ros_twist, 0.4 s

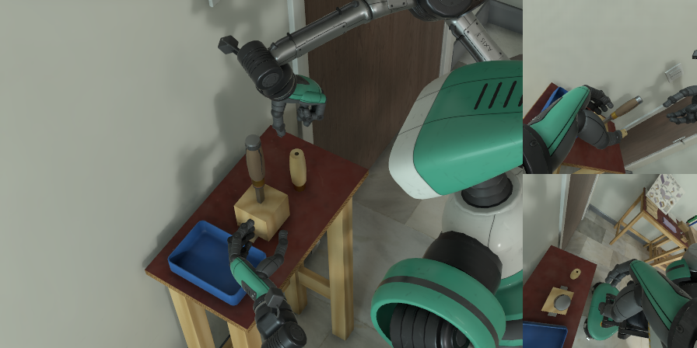R 476 -54 309, 5 16 -99, -29 -94 -17, 40, tips 15 19 124, 23 74 125, 6 74 125, -10 40 66, -21 39 60. L 448 112 194, 17 -98 0, -98 -17 -1, 48, tips 15 -15 124, 21 -78 126, 4 -79 125, -12 -79 122, -27 -81 109. Base. Camera -106 832 1493, 38 -50 -78, -86 -51 -9

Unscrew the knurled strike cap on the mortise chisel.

right_twist: {linear: {x: 0.000, y: 0.000, z: 0.000}, angular: {x: 0.00, y: 0.00, z: 0.00}}
right_gripper: {position: 0.040}
right_thumb: {thumb_x: 0.000, thumb_y: 0.000, thumb_z: 0.000}
right_index: {index_x: 0.000, index_y: 0.000, index_z: 0.000}
right_middle: {middle_x: 0.000, middle_y: 0.000, middle_z: 0.000}
right_ring: {ring_x: 0.000, ring_y: 0.000, ring_z: 0.000}
right_little: {little_x: 0.000, little_y: 0.000, little_z: 0.000}
left_twist: {linear: {x: 0.000, y: 0.000, z: 0.000}, angular: {x: 0.00, y: 0.00, z: 0.00}}
left_gripper: {position: 0.048}
left_thumb: {thumb_x: 0.000, thumb_y: 0.000, thumb_z: 0.000}
left_index: {index_x: 0.000, index_y: 0.000, index_z: 0.000}
left_middle: {middle_x: 0.000, middle_y: 0.000, middle_z: 0.000}
left_ring: {ring_x: 0.000, ring_y: 0.000, ring_z: 0.000}
left_little: {little_x: 0.000, little_y: 0.000, little_z: 0.000}
cmd_vel: {linear: {x: 0.140, y: 0.119}, angular: {z: -0.154}}
